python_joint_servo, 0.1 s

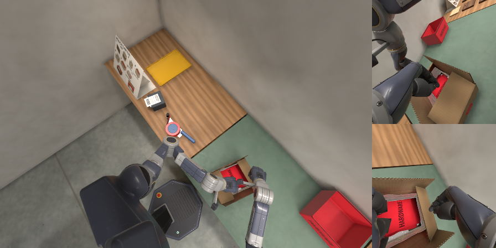R joints 22 54 -65 77 46 -69 4, 568 -36 216, -6 -6 -100, 78 62 -9, 0, tips 12 59 118, 19 47 124, 2 49 125, -12 51 121, -27 53 109. L joints 29 44 -83 111 25 -77 34, 419 -25 237, 3 -2 -100, -81 59 -4, 0, tips 13 -51 121, 21 -46 124, 4 -52 126, -13 -51 122, -27 -53 109. Torso joints 703. Base. Camera 262 87 1266, 14 31 -94, 86 -51 -4
right.servo_j([0.378, 0.946, -1.137, 1.338, 0.804, -1.208, 0.069])
right.gripper.move(0.000)
right.move_thumb(0.012, 0.059, 0.118)
right.move_index(0.019, 0.047, 0.124)
right.move_middle(0.002, 0.049, 0.125)
right.move_ring(-0.012, 0.051, 0.121)
right.move_little(-0.027, 0.053, 0.109)
left.servo_j([0.503, 0.773, -1.449, 1.938, 0.440, -1.343, 0.591])
left.gripper.move(0.000)
left.move_thumb(0.013, -0.051, 0.121)
left.move_index(0.021, -0.046, 0.124)
left.move_middle(0.004, -0.052, 0.126)
left.move_ring(-0.013, -0.051, 0.122)
left.move_little(-0.027, -0.053, 0.109)
torso.move(0.703)
base.move(0.000, 0.000, 0.000)

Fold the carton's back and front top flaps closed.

right.servo_j([0.392, 0.956, -1.126, 1.412, 0.784, -1.268, 0.151])
right.move_thumb(0.016, 0.048, 0.122)
right.move_index(0.020, 0.049, 0.124)
right.move_middle(0.004, 0.052, 0.124)
right.move_ring(-0.012, 0.055, 0.121)
right.move_little(-0.027, 0.057, 0.109)
left.servo_j([0.539, 0.840, -1.379, 1.979, 0.578, -1.359, 0.510])
left.move_thumb(0.020, -0.077, 0.105)
left.move_index(0.019, -0.031, 0.116)
left.move_middle(0.005, -0.041, 0.121)
left.move_ring(-0.013, -0.052, 0.122)
left.move_little(-0.028, -0.053, 0.109)
torso.move(0.702)
